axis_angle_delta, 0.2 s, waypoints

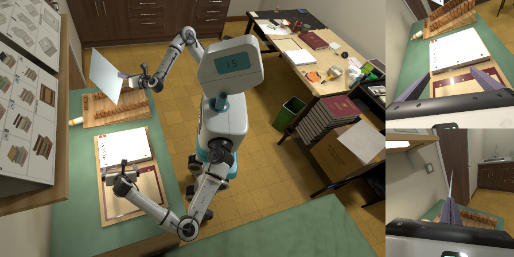R 595 -208 345, 82 -49 -29, -57 -76 -33, 1. L 521 235 123, 32 -63 -71, -94 -31 -15, 128. Base. Camera 243 692 1151, -6 -59 -80, -99 -5 12

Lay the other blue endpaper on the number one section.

right position: -1.1 4.9 -0.2; rotation: 0.53 -0.26 0.81 23.0
left position: 0.0 0.0 0.0; rotation: -0.30 0.90 0.32 0.2
base: 0.0 0.0 0.0
